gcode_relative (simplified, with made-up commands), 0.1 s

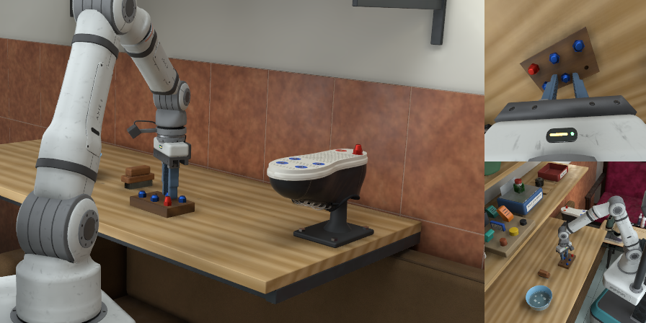R 425 311 37, 0 0 -100, 11 99 0, 29. Base. Camera -330 -1206 478, 52 83 -21, 85 -52 4

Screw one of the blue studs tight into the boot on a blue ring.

G4 P0
